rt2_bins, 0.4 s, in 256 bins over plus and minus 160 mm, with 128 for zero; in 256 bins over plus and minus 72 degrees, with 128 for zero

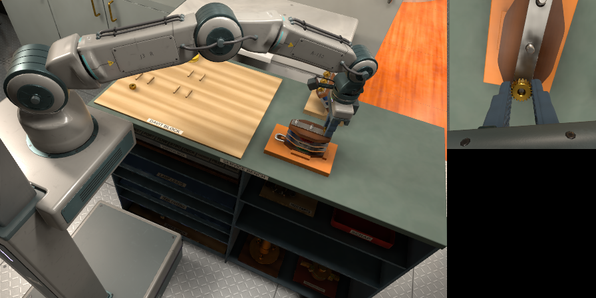R 426 -612 930, 0 0 -100, 97 25 0, 22. Base. Camera -315 -535 1585, 62 20 -76, 38 -92 7

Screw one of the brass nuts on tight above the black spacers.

0 128 129 128 127 127 44 254 128 128 128
